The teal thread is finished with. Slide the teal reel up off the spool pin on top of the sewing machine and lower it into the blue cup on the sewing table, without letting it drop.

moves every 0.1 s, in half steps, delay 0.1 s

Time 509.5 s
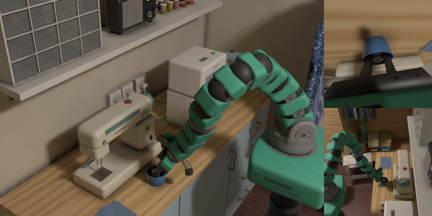C531 R496753548447582524459500409031e536648501

R501498498500500500506
hold
hold
R500494500
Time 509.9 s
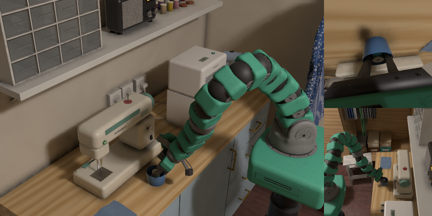C531 R496754548447582524459500409037e536648501

R500482500
R500468500
R500450500
R502438501
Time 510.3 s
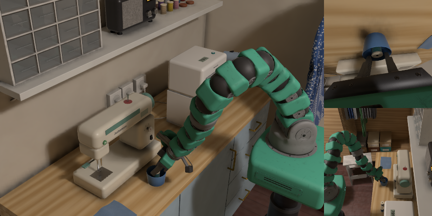C531 R495747548447582524459500409037e538641503

R502428501
R499422497
R500428500
R500438500501500498540
